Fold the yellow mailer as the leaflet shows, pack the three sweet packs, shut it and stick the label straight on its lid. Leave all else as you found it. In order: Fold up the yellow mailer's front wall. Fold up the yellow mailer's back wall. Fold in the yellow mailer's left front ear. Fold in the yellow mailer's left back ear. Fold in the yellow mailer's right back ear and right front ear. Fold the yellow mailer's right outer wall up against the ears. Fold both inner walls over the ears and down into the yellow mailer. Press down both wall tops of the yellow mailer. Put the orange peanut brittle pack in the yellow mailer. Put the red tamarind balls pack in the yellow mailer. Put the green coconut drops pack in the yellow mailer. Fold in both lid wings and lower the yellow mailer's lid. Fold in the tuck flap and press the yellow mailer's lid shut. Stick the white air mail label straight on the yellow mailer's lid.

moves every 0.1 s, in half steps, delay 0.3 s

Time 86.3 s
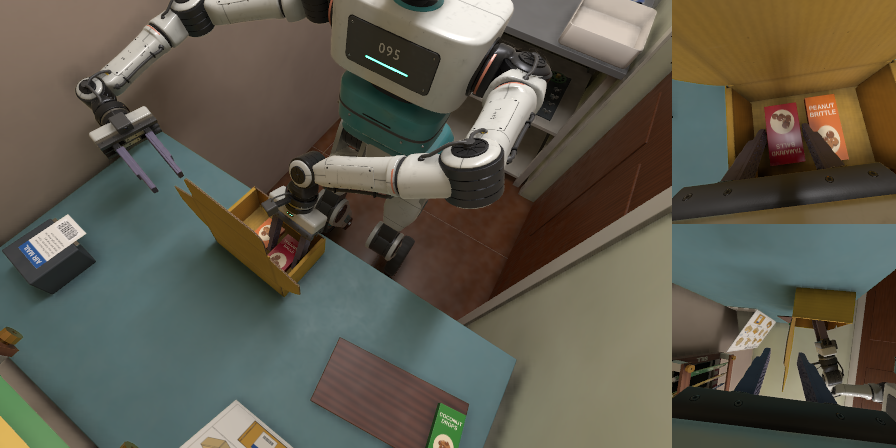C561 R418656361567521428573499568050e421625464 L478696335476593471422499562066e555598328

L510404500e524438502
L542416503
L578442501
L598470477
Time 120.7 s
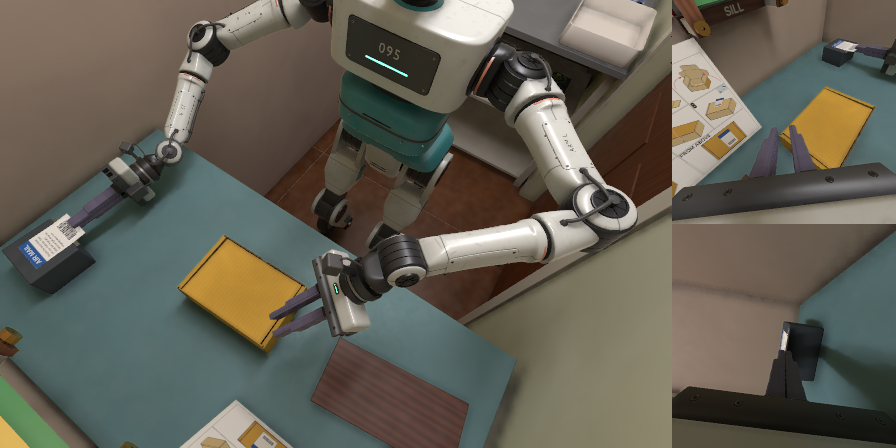C561 R360679345432510427507600507000e427642459 L481659286428566479473501596020e603608316

R529446528
R539446528e492460549
R561458512500498500500e494470529
R585476486500496500500e499492508
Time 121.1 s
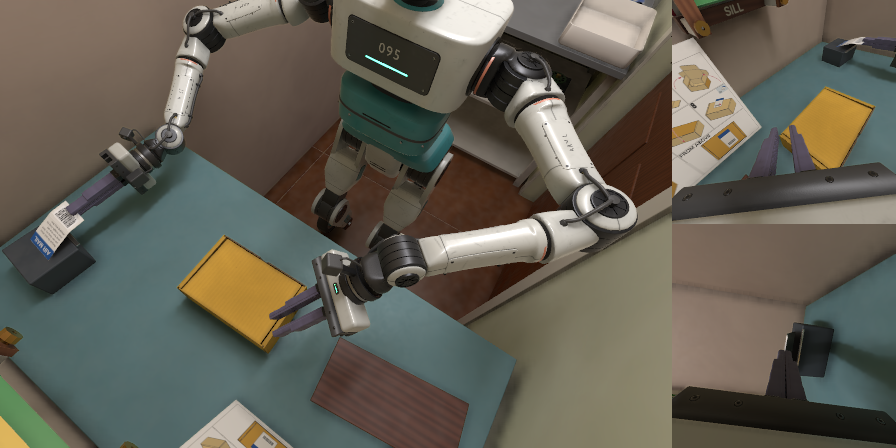C561 R364670350432510427507599508000e425637466 L481659286428566479473501596020e603608316

R603490467498494501500e501510484
R613498457498494501500e502518469
R617500452498494501500
R617502452500494500500
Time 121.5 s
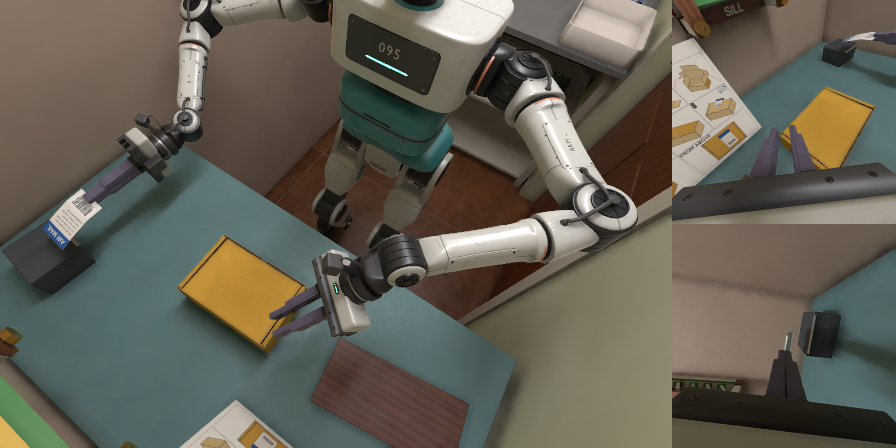C561 R379662350434511426507599508000e424631472 L481659286428566479473501596020e603607316

R617502452500492500500
R617500452498492501500e516532438
R618500454498494501500e520532433
R617500452498494501500e526534428
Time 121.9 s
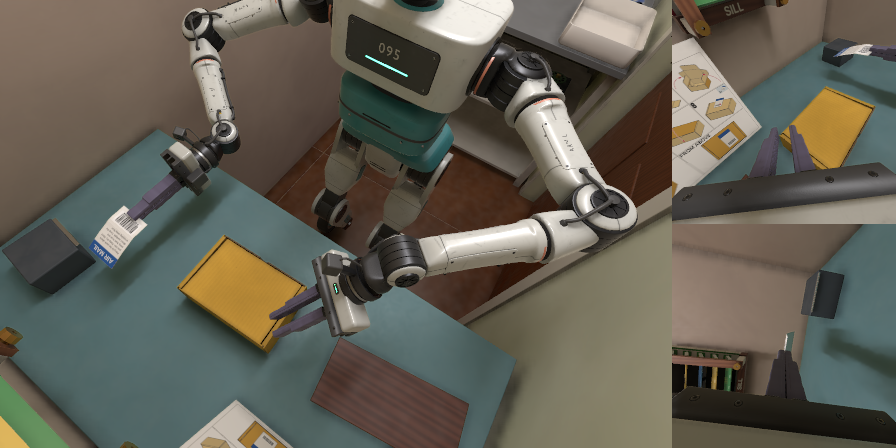C561 R405662340437510423506599508000e425637464 L481659286428566479473501596020e603608316

R612504456500494500500 L491502504
R604506462500494500500 L478502511
R593510467 L464504522
R581514474e539528446 L452504529
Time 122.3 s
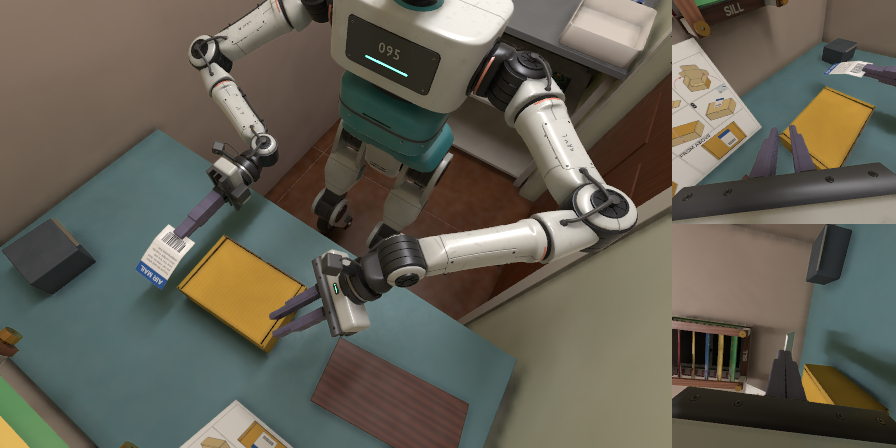C561 R431662330441509420505600507000e429644449 L481659286428566479473501596020e603607316

R573518480e538524454 L446504531
R564520485e537524462 L446504531
R549516488e530518473 L445504534
R534512492 L448504531
